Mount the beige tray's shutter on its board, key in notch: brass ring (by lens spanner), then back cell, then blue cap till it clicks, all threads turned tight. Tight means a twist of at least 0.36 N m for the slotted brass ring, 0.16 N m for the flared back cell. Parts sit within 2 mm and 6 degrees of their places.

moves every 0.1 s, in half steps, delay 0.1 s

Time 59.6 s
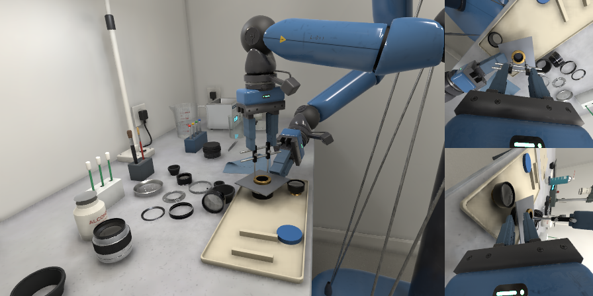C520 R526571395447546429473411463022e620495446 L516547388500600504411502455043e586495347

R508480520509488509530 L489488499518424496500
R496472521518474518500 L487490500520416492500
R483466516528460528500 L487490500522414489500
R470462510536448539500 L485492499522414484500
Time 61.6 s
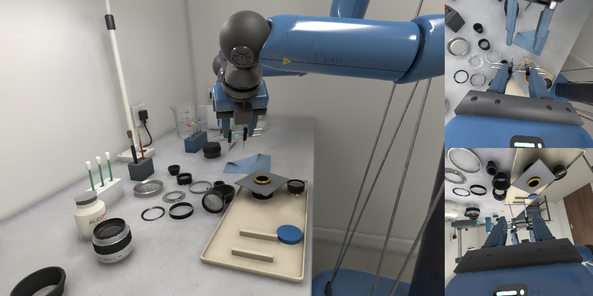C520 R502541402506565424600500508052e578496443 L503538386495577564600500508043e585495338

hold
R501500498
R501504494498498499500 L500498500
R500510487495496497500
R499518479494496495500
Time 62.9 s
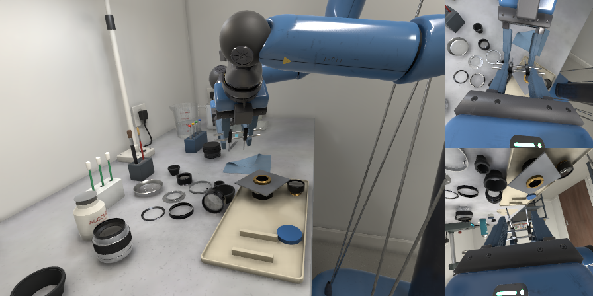C520 R503548394512561421599496512052e574495442 L503538386495577564600500508043e585495338

R500500500
hold
hold
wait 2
L500498500500500500512
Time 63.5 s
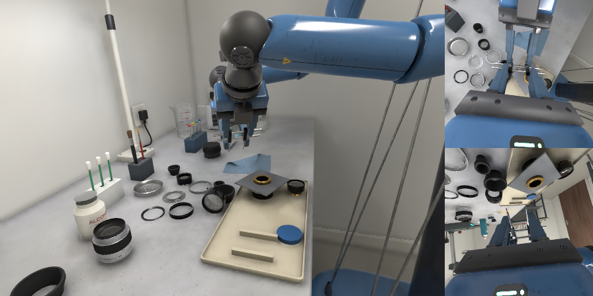C520 R503548394512561421599496512039e574495442 L503538386495577564600500508043e585495338

hold
hold
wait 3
L501500498
L502498496
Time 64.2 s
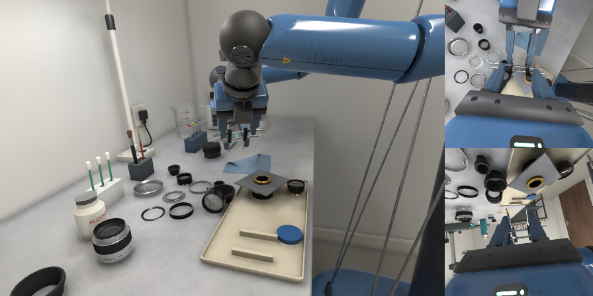C520 R503548394512561422599496512039e574495442 L503537386495577564600500508055e585495338

R498502504504504497500 L503492495
R492506512509510491500 L502488492
R483514529518520482500 L502486487
R472524546531532471500 L501482485
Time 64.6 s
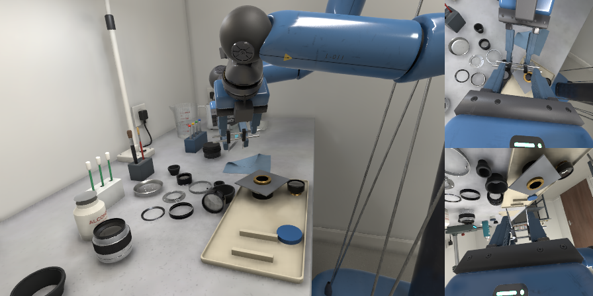C520 R501549396511564424599491506039e573494442 L503536385495577564600500508055e586495338

R464532562540546462500 L505486487497504501500
R458536573546558458500 L510494489493508505500
R454538577550564460500 L525510495486518513496
R453538579550570465500 L544532502477534519500
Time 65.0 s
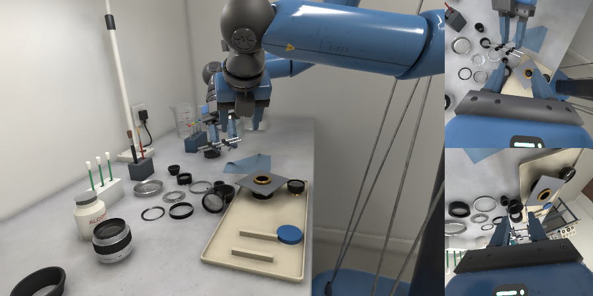C520 R493557410507583444587468463039e566492443 L505534382495579561600504503055e588496337

R454538582548574473500 L561552509465548525500
R455536583549576480500 L571566514459560528500
R456536581546576485500 L579574516455568526500
R457538575541572490500 L581576517453572521500
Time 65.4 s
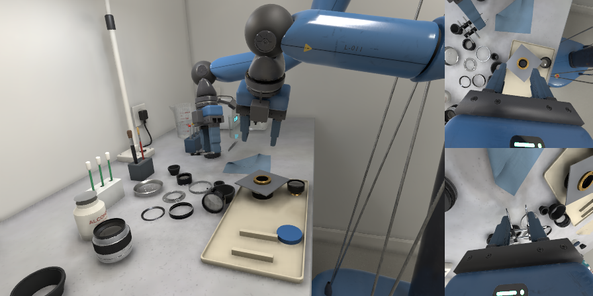C520 R482565428502597476544477413039e557488442 L519546384498593538590518461051e597497338

R465538560534560495500 L576572514457570514500
R474538543525542499500 L566562511462564508500
R485534526515526501500 L551546510470550505500
R495524511508512502500 L535530507481532502500
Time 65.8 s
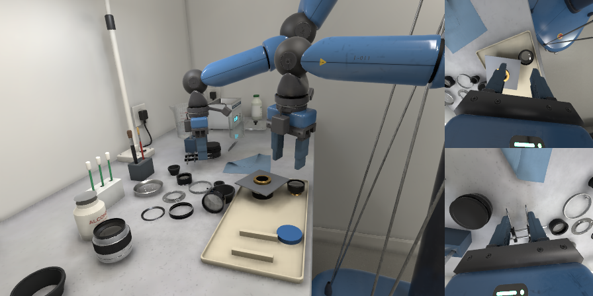C520 R475574440500600498505498400039e548483442 L535561388500600507557505418051e601498339

R501514503 L521516504491518500500
R501504498500500500500 L508506502
R501500498 L503500499500500500500
hold
